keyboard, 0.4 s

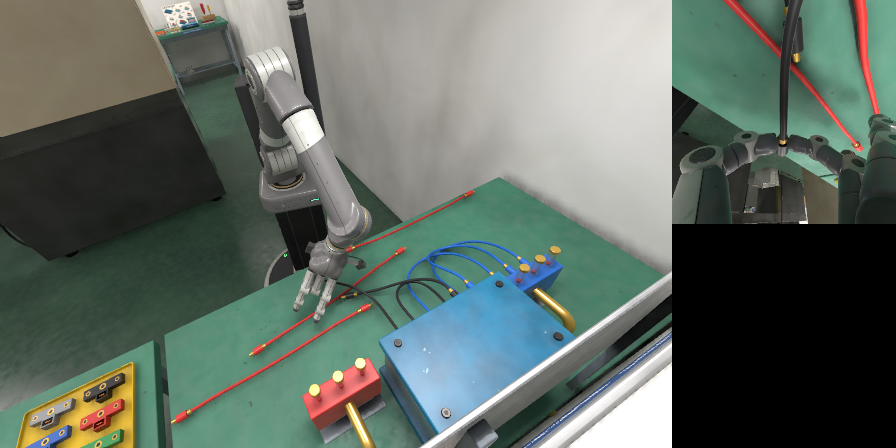R -157 743 527, -45 89 4, -16 -4 -99, 10, tips 0 -19 157, 30 113 167, 0 14 160, -30 94 176. Base. Camera 811, -9 70 71, 99 12 0

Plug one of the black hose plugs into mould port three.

> d54 r63 s14 k4 q23 x10 thumb 0 3 -3 index 0 -8 5 middle 0 -4 -4 ring 0 1 0
